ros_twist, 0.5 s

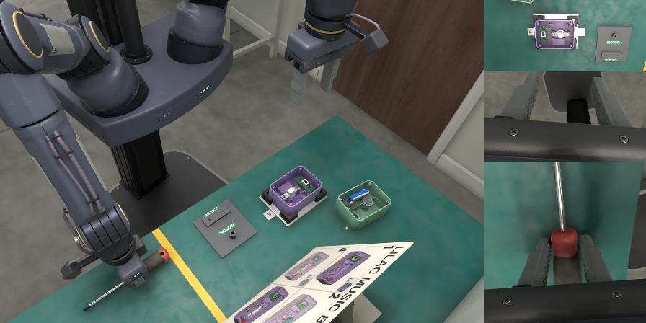R 400 -390 821, 1 6 -100, -98 17 0, 32. L 533 -20 1181, 1 0 -100, -25 -97 -1, 56. Base. Camera 769 -506 1624, -39 49 -78, 75 66 4

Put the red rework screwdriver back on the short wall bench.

right_twist: {linear: {x: -0.002, y: -0.010, z: 0.177}, angular: {x: 0.00, y: 0.00, z: 0.00}}
right_gripper: {position: 0.040}
left_twist: {linear: {x: 0.000, y: 0.000, z: 0.000}, angular: {x: 0.00, y: 0.00, z: 0.00}}
left_gripper: {position: 0.056}
cmd_vel: {linear: {x: 0.000, y: 0.000}, angular: {z: 0.000}}
